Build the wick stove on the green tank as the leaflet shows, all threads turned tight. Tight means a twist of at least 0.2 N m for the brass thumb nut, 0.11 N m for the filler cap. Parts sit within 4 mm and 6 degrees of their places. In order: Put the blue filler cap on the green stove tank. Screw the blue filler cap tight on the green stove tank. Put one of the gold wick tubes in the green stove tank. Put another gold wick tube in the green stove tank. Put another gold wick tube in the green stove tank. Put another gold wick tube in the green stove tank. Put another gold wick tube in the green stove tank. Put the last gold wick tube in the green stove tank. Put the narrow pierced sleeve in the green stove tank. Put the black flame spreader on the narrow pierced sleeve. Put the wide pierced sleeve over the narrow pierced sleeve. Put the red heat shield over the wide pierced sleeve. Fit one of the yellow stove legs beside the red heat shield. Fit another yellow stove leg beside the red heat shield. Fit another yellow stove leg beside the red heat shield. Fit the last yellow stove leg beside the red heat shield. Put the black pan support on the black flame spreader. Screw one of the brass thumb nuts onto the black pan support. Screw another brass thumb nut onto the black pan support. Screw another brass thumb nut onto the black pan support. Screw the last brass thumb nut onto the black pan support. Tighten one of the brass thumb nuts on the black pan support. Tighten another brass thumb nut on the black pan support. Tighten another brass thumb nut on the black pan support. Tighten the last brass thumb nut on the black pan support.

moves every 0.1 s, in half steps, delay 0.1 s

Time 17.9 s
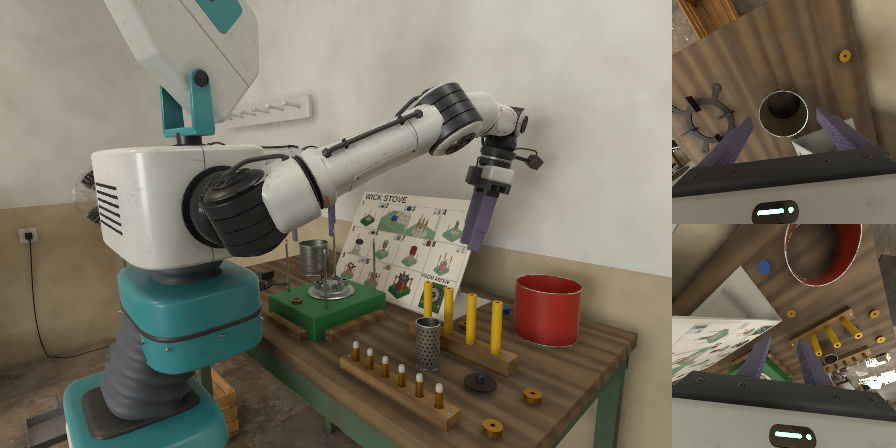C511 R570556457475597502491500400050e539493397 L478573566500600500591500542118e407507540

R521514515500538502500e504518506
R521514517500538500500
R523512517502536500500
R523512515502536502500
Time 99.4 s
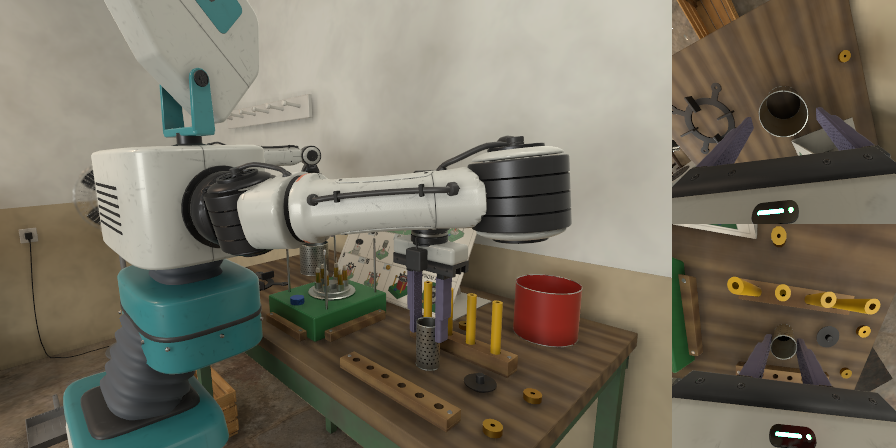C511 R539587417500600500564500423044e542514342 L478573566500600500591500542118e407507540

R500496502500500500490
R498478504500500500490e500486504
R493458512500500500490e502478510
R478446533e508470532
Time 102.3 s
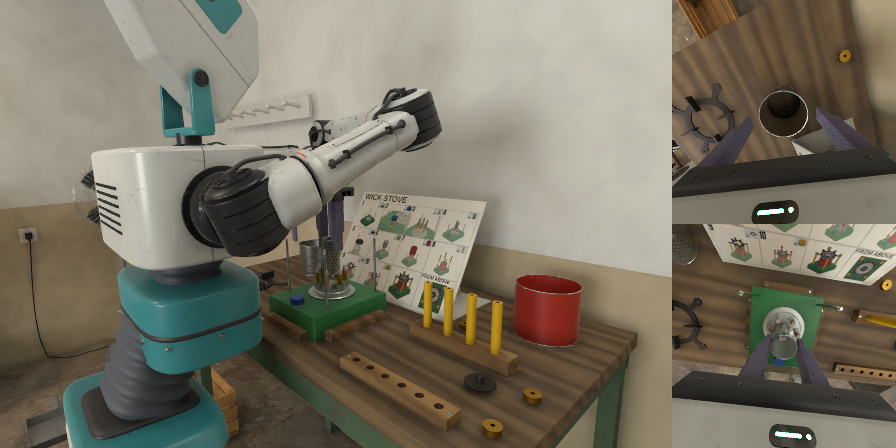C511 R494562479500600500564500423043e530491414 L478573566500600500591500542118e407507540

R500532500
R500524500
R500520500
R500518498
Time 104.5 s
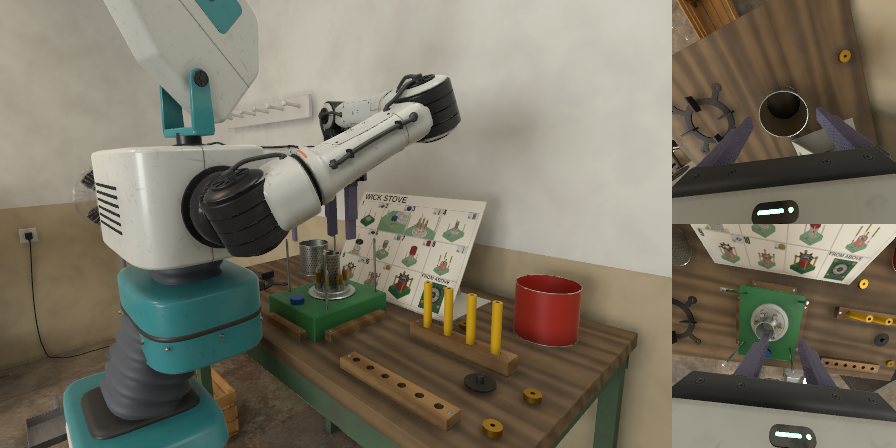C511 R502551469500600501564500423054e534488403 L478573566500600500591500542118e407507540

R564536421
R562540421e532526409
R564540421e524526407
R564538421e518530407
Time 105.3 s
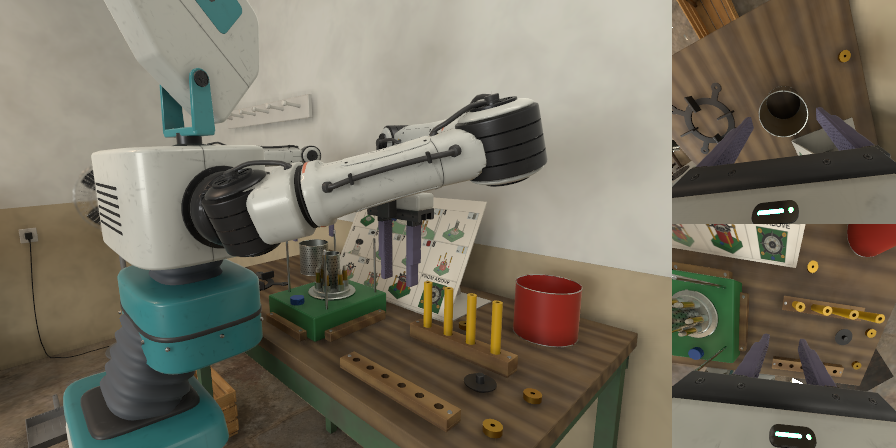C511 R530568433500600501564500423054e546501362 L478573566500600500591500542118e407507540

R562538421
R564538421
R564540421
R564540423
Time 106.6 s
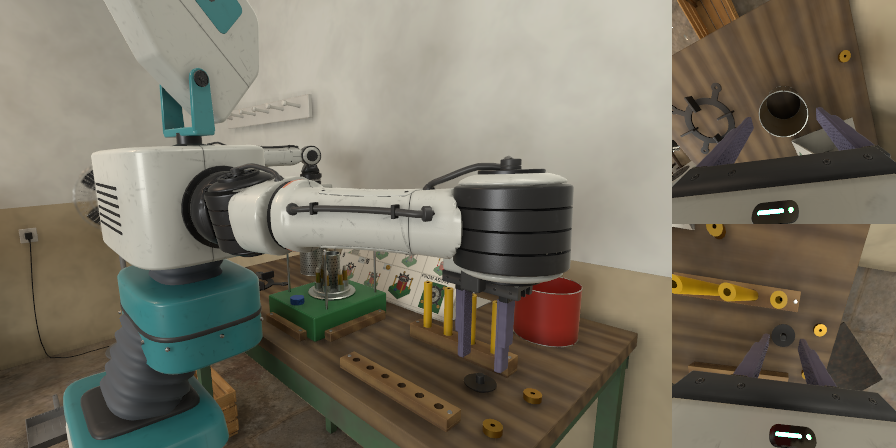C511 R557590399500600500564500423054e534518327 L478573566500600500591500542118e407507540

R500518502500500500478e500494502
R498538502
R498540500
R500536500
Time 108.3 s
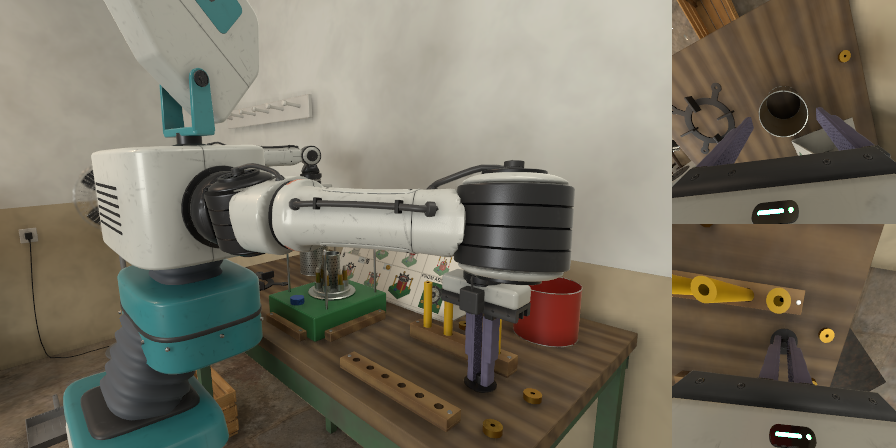C511 R557599399500600500564500423012e535519328 L478573566500600500591500542118e407507540

R494468506
R483452523
R464444548
R449444566
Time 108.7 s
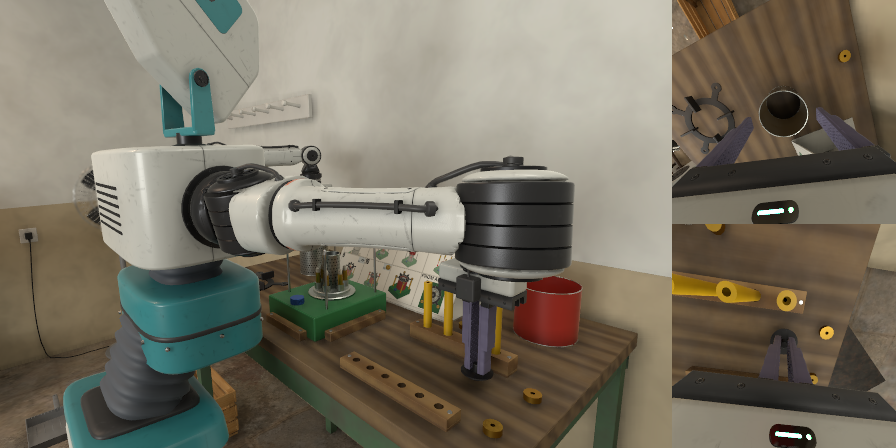C511 R555593401500600500564500423012e535517329 L478573566500600500591500542118e407507540

R443446573
R440448575e529466569
R440448577e525458573
R440448577
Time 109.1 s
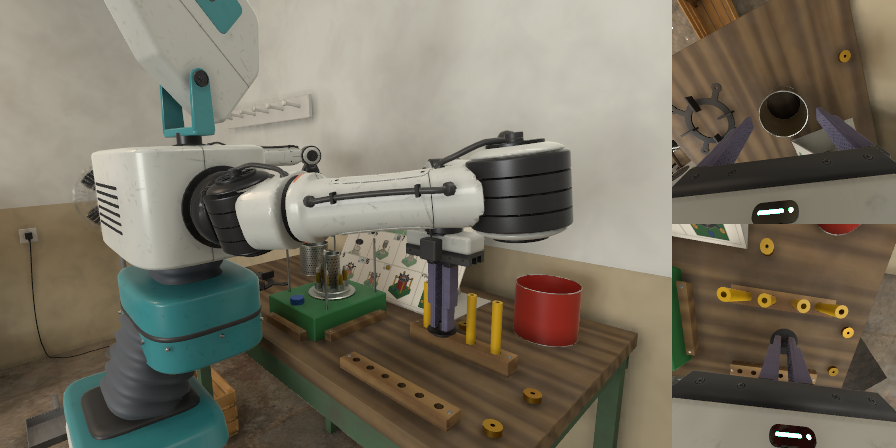C511 R543581417501600500564499423012e542511342 L478573566500600500591500542118e407507540

R442448577
R442450575
R440450575
R440450577
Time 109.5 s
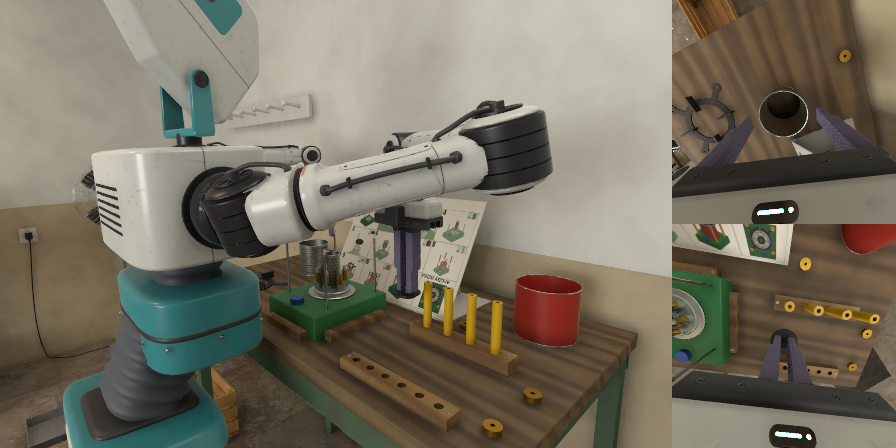C511 R530569434501600499564499423012e546503361 L478573566500600500591500542118e407508540

R440452577e488458590
R438458577e482462589
R434466581e476468591
R432478583e468474593
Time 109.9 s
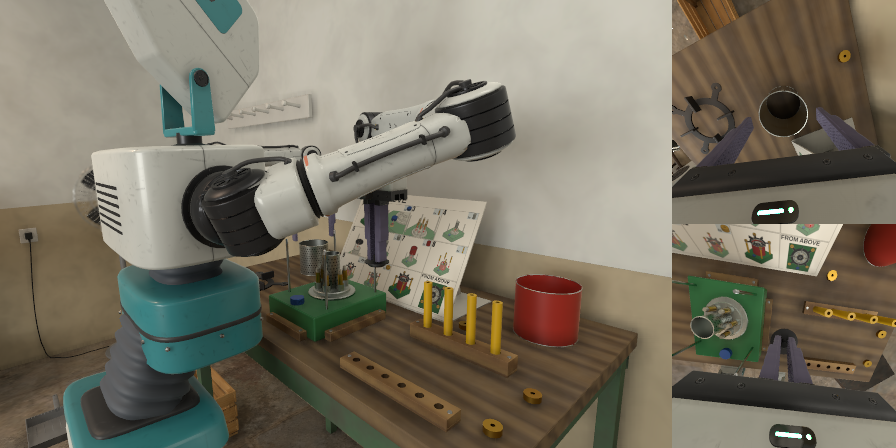C511 R517559451501600499564499423012e544494381 L478573566500600500591500542118e407507540

R432488583
R432494581
R432498579
R447506564
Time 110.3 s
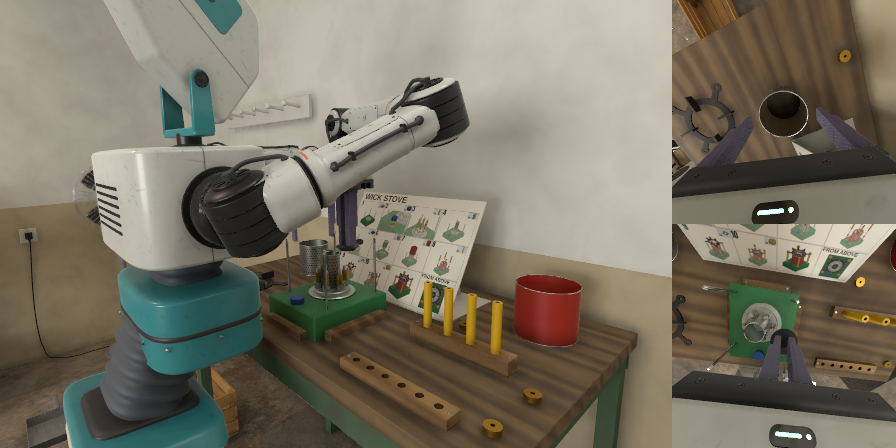C511 R502555469500600499564499423012e535490403 L478573566500600500591500542118e407508540

R468518539
R487520517
R496510506
hold
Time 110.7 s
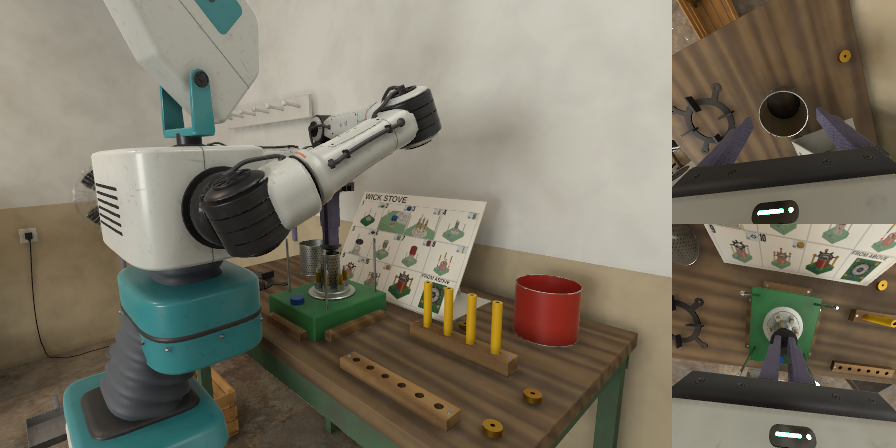C511 R494558479501600500564499423012e530491413 L478573566500600500591500542118e407508540

hold
hold
R502502500 L498514500500498500500
R502506500 L498528500
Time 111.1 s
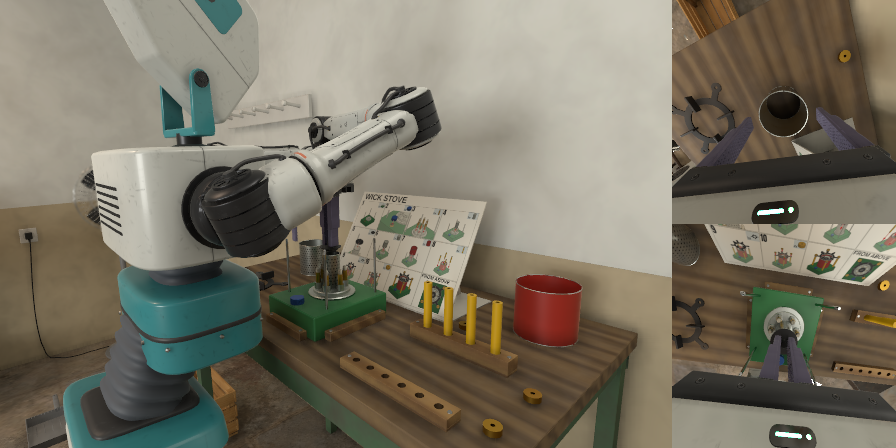C511 R494558479500600500564500423012e530491413 L478574566500600500591500542118e407508540

R500512500 L498540502
R500514498 L500544500
R500514498 L500538500
R500514500 L500528500
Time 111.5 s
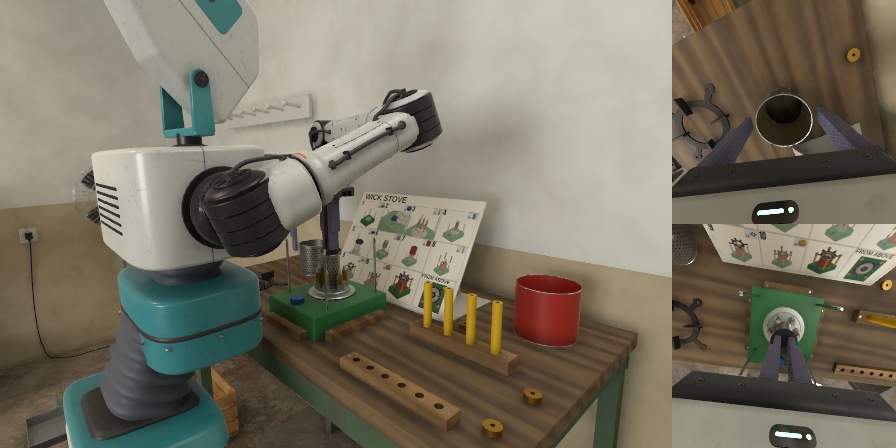C511 R494561479500600500564500423012e530492414 L478582566500600500590500543118e407511540

L500514500
hold
R500502500
hold
R500502500500500500540 L500500500498500500460
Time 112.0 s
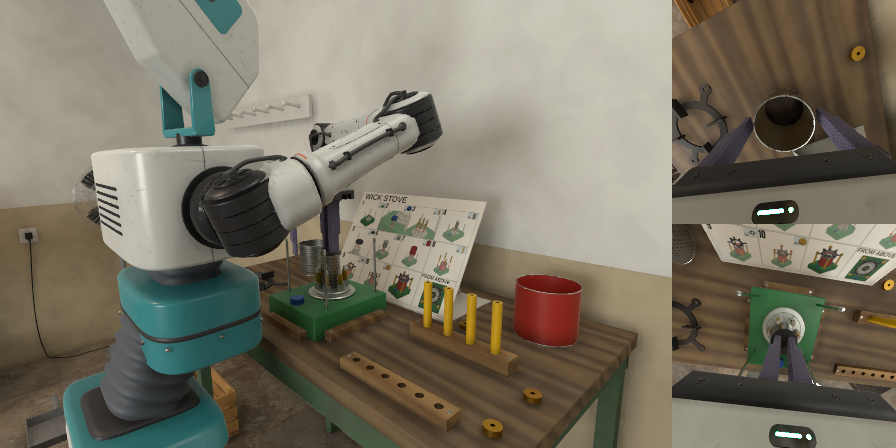C511 R494562479500600500564500423012e530492414 L477585566500600500590500543118e407513541

R500502500500500500540 L500500500498500500460
R500502500500500500540 L500500500500500500460
R500502500500500502540 L502500500500500500460
R500502500500500500540 L500500500500500500490
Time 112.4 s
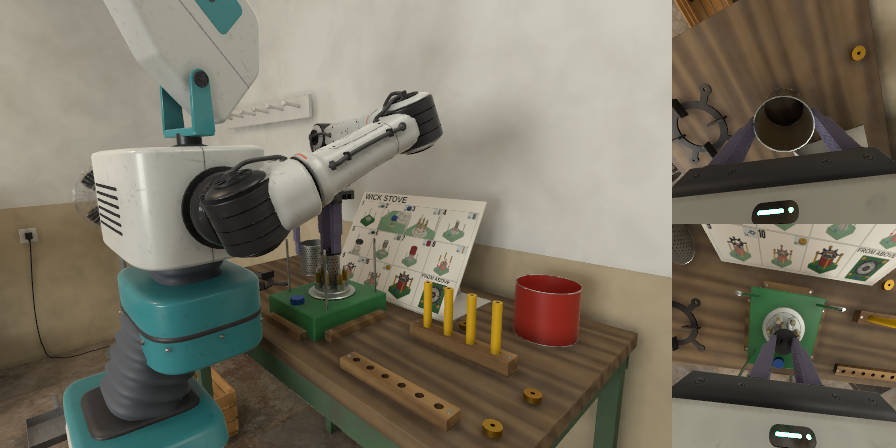C511 R494562479500600500564500423040e530493414 L477585566500600500590500543097e407513541

R500500500500500500540 L500500500500500500490
R500500500500500500540 L500500500500500500490
R500498500500500500540
R500500500500500500540
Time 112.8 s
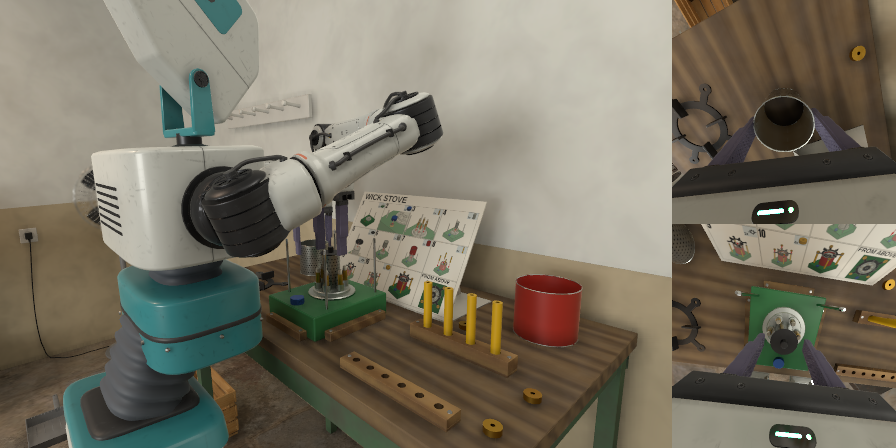C511 R494562479500600500564500423082e530493414 L477585566500600499590500543097e407513541

R500500500500500500536
hold
hold
hold
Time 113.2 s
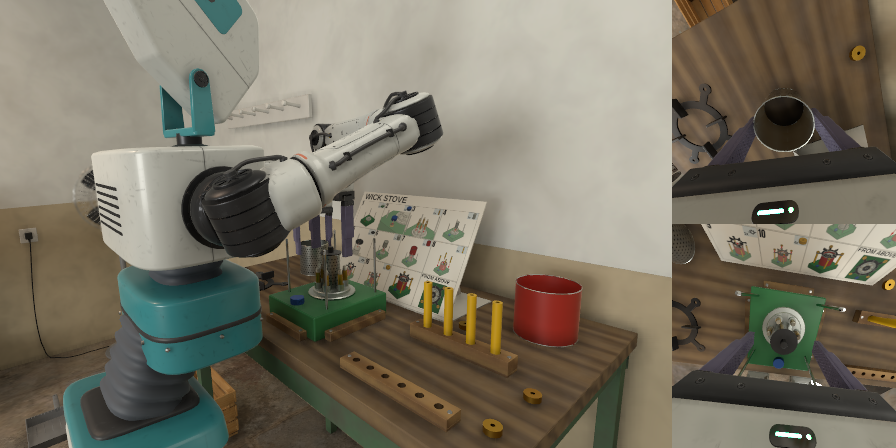C511 R494562479500600500564500423120e530493414 L477585566500600500590500543097e407513541

hold
R500496500 L500496500
R502480496 L500478500
R509466488 L500456500e500478498
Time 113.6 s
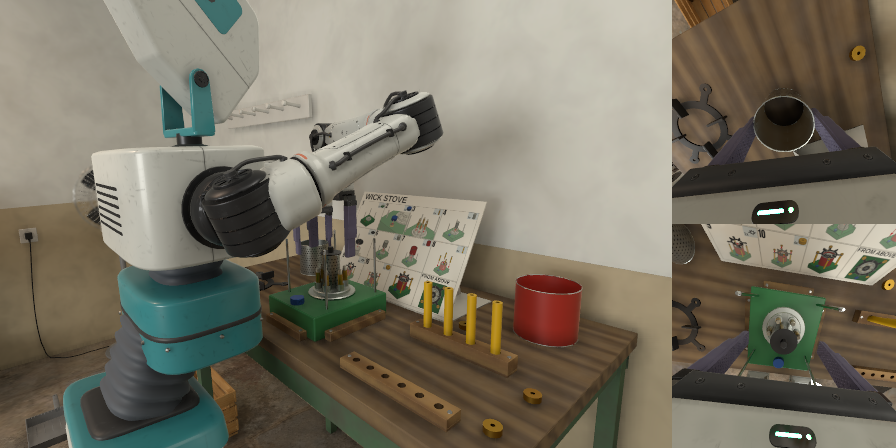C511 R494562479500600500564500423128e530493414 L477584566500600499590500543097e407513541

R530468465502500498500 L500430500e500462494
R551482442502500496500 L500410500
R565494429502500496500 L502400498
R571498427502500496500 L502398494
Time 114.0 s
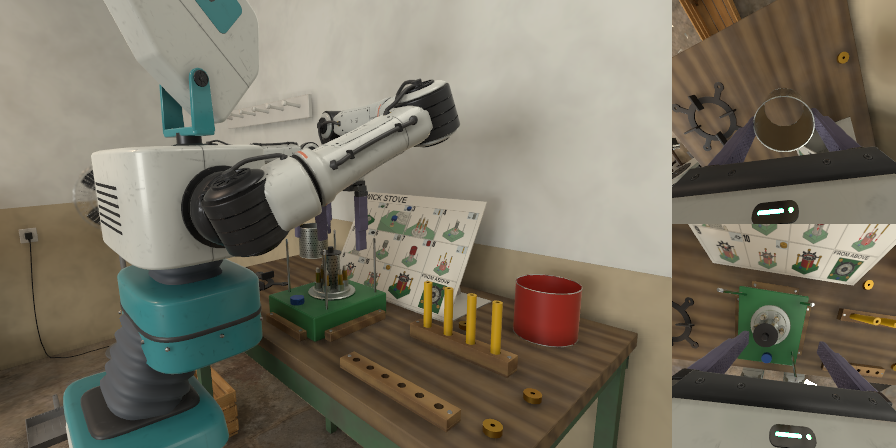C511 R502556470502600501564500423128e534490405 L478568566500600499590500543097e407506540

R577502434502500496500 L503400484
R583504444502500496500 L505404468
R590506456502500496500 L511420446e505456484
R597506471502500496500 L515438427
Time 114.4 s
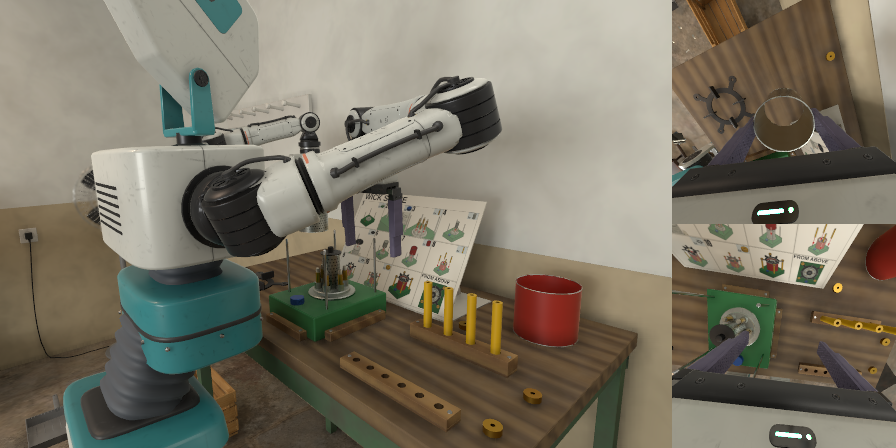C511 R519557456504600504564500423128e542493385 L479546561501600500590500543097e409498537

R601508481502500496500e510514452 L518460411
R603510489502500496500 L521476403
R602510493504500494500 L521484401
R603510491 L521486399
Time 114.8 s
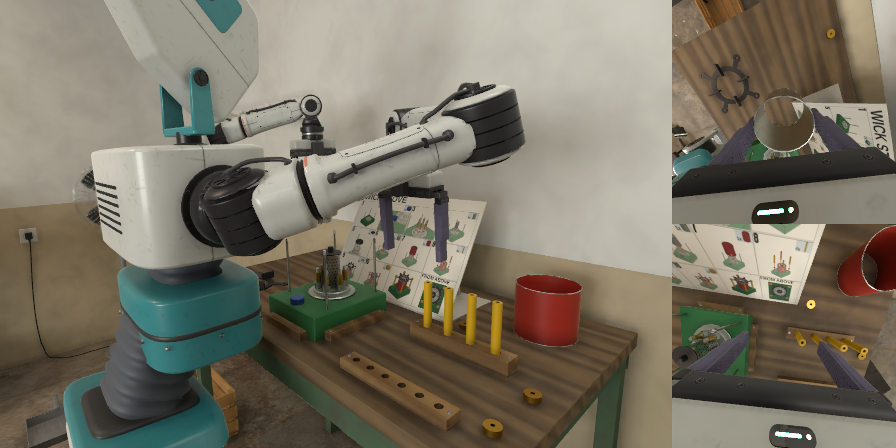C511 R542558452507600506564501423128e545497374 L482538541500600500590500543097e410491535

R603508491502502494500 L521486401
R601510491502502494500 L521486401e525476481
R601510491504500494500 L521488401
R603508491504500494500 L519486399
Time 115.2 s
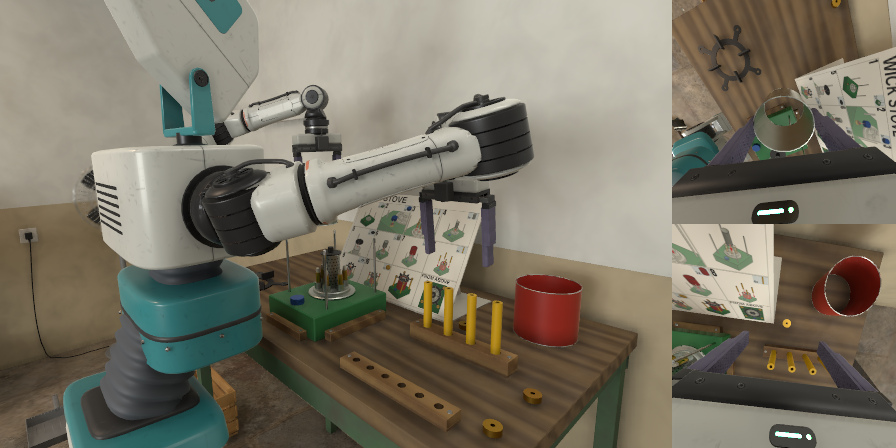C511 R564561450510599508564500423128e546501370 L487535519500600500590500543097e414487532

R603510491504500494500 L521486399500502500500
R602510493 L521486401e540474468
R602508493504500494500 L521488401e540472464
R600508493 L519492403e542478464
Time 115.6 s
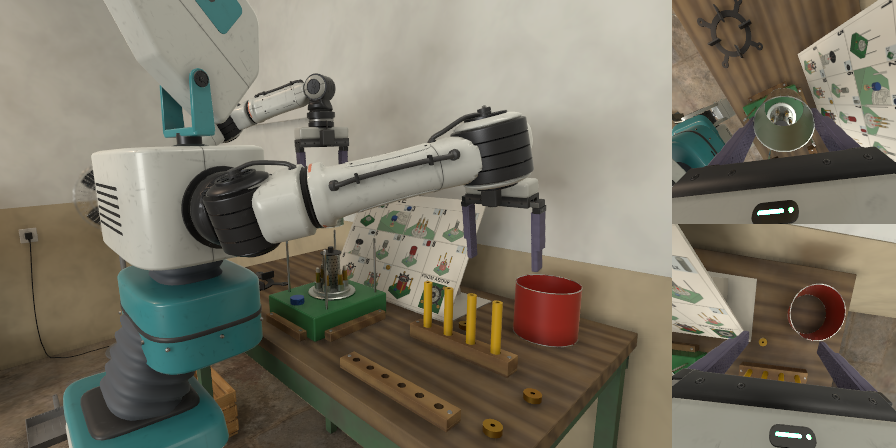C511 R587563447512599511564500423128e547504372 L491532496500600501591500542097e422482526

R594512492504500494500 L516512419e537492474
R584516496 L513534441e529502485
R554524499 L507542468e516510499
R522530501500500496500 L503538488e508514506
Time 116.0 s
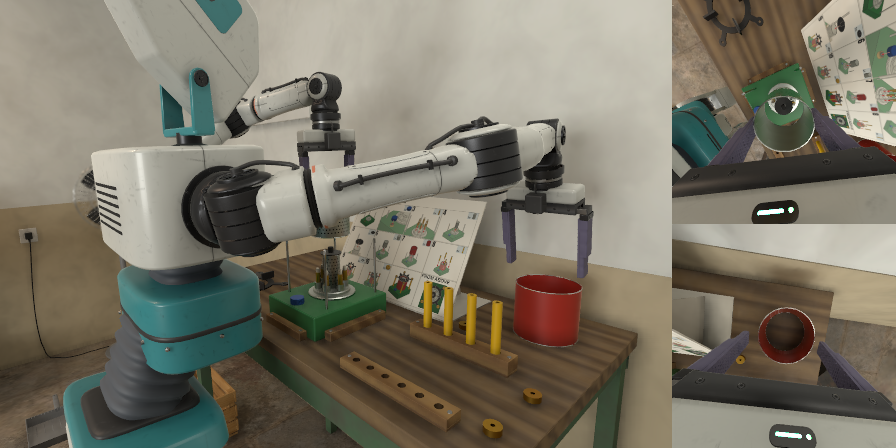C511 R607566445514598513564501423128e547507379 L494536480500600501591500542097e430480519

R504520502 L500522498e502510506
R500506502 L500506500
hold
hold
hold
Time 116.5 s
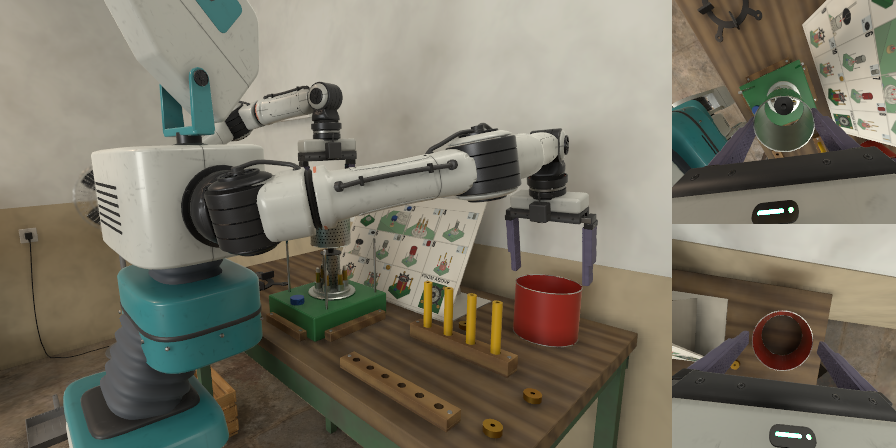C511 R608570445516598513564500423128e548509380 L494540479500600500591500542097e431482520

R498512502 L500502500
R498528502 L498508500
R500542500 L498522500
R500546500 L500538500
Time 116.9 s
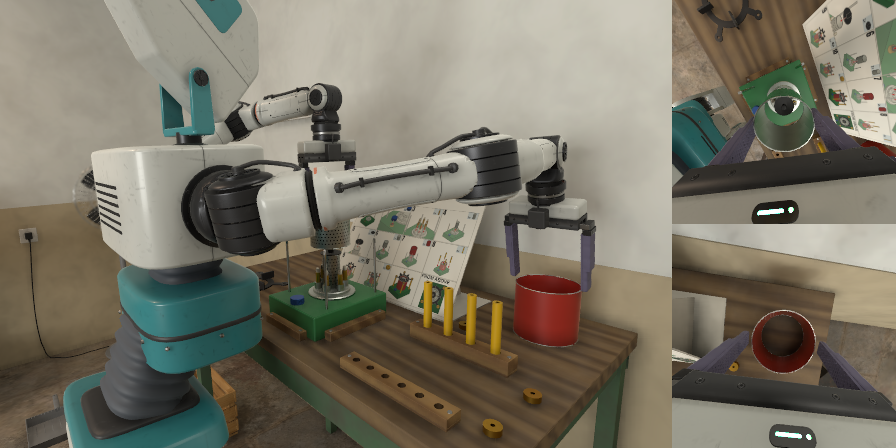C511 R608574445516598513564500423128e548510380 L494542479500600500591500542097e431482520

R500540502 L500552500
R500528500 L500562500e504522510
R500514500 L500566500e506522508
L500564500e506526510
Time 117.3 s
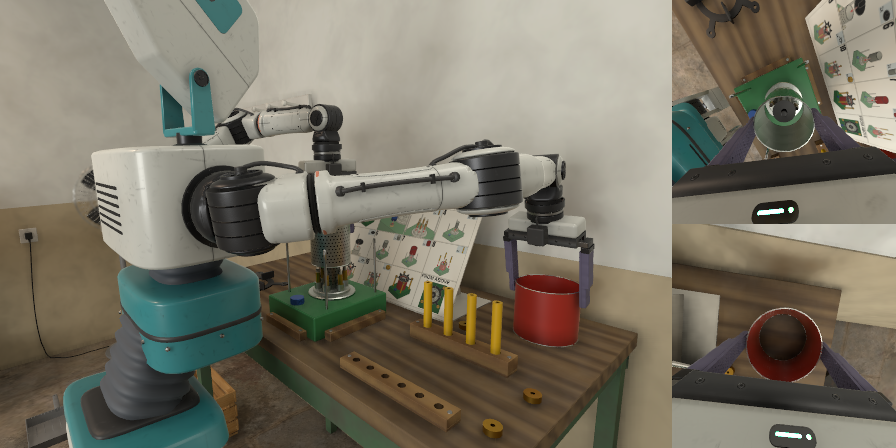C511 R608581445516598513564500423128e548514379 L494554479500600500591500542097e432486522

L500558500e506524510
L500550500
L500536500
L500524500
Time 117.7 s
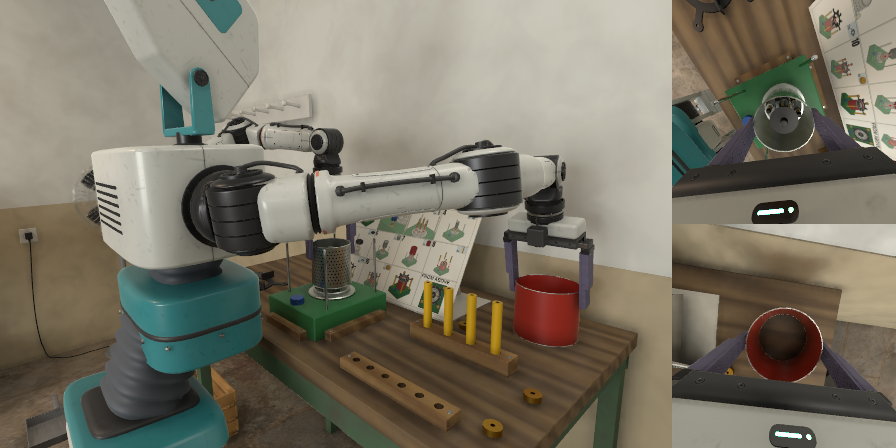C511 R608581445516598513564500423128e548514379 L494566479500600500591500542097e434491524

L500518500
L500516500
L500510500
hold
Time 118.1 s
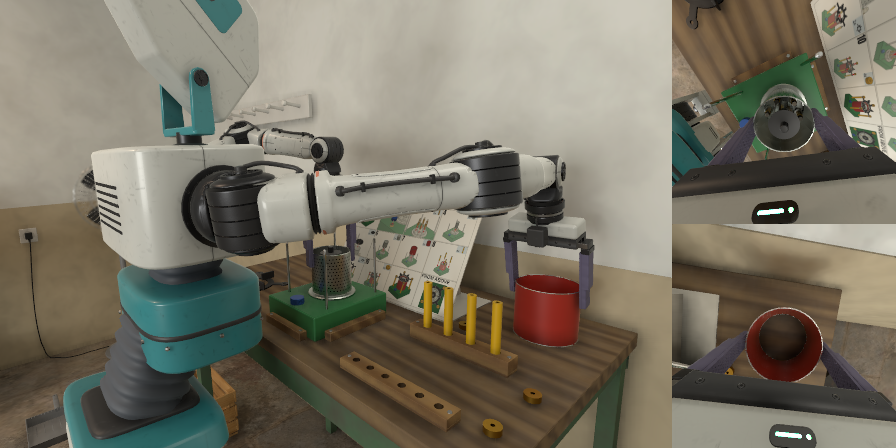C511 R608581445516598513564500423128e548514379 L494570480500600500591500542097e434494525

hold
R500500500500500500460 L500504500500500500511
R500500500500500500460
R500500500500500500460
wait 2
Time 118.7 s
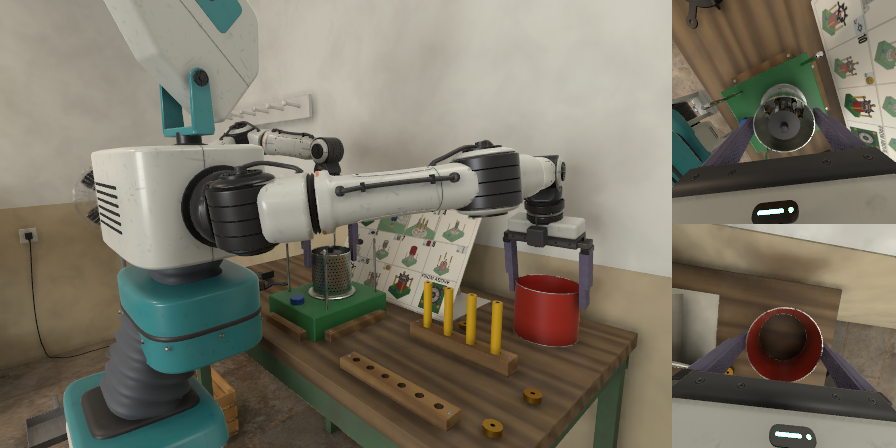C511 R608581445516598513564500423123e548514379 L494570480500600500591500542108e434494525

R500500500500500500490
R500488500500500500490 L500488500
R500466500500500500490 L500466500
R500438500 L498440502
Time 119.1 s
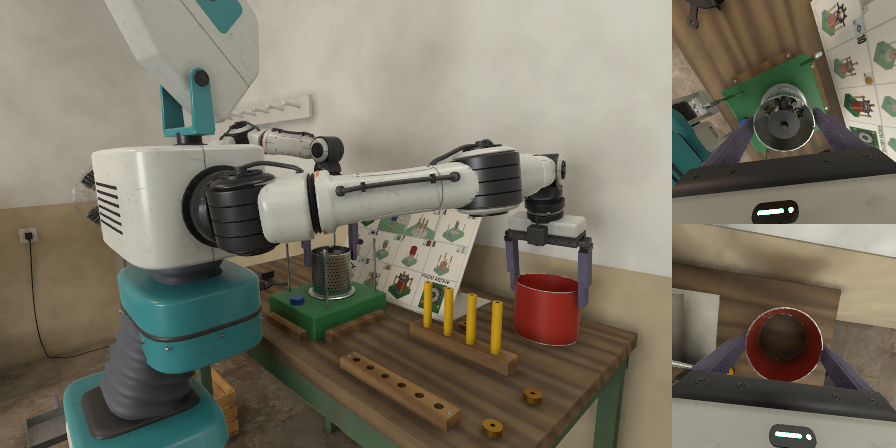C511 R608580445516598513564500423123e548514379 L494568480500600500591500542108e434494525

R500414500 L494418506e482462491
R498398502 L483410517500498500500e470458497
R496392502 L468414535500494500500e454466508
R488394503 L453436554500494500500e439482521
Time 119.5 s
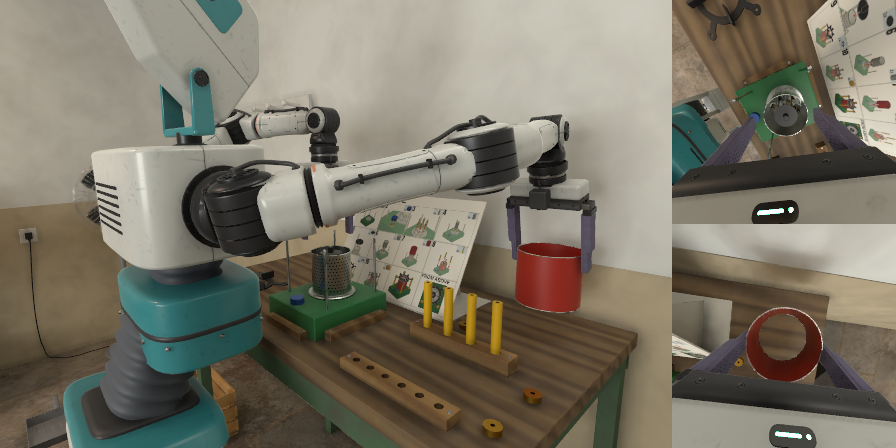C511 R607560445516598513564500423123e547506381 L491551482500600500590500543108e430487524

R472400509 L441466569500492502500e426500533
R449414516 L434494577500490502500e418512536
R425436523 L430514575500490500500e414522536
R409458526 L429532569502490500500e414530532
